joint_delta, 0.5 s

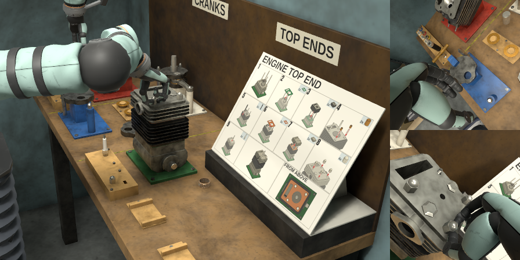R joints 94 57 -81 109 83 -82 101, 544 -114 990, -1 1 -100, 100 6 -1, 2, tips 12 28 89, 15 49 91, 5 37 54. L joints 119 73 -104 112 -107 104 -67, 456 229 1047, -1 -42 -91, 0 -91 42, 32, tips 13 -16 105, 20 -61 105, 5 -62 105. Torso joints 240. Base. Camera 96 -1165 1477, 42 79 -44, 89 -46 2

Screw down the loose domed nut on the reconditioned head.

R516484487500508455577506t500497500i500505500m500500501 L500500500499500500500501t500500500i500500500m500500500 B500500500
